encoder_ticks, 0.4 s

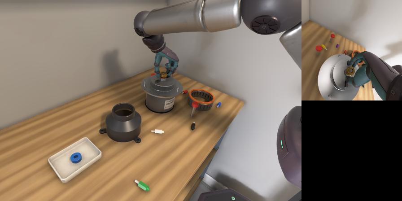R joints -34 61 -53 67 9 81 108, 606 -37 167, 1 -2 -100, -42 -91 1, 37, tips 15 21 124, 24 73 125, 6 73 125, -10 40 66, -22 39 59. Torso joints 709. Base. Camera 311 544 483, 42 -70 -58, -82 -56 8
1665,2740,1444,2807,2150,2968,3276,37,15,21,124,24,73,125,6,73,125,-10,40,66,-22,39,59,709,0,0,2048

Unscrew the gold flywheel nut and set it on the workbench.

1777,2817,1449,2619,2271,3229,3536,37,15,21,124,24,73,125,6,73,125,-10,40,66,-21,39,59,709,0,0,2048
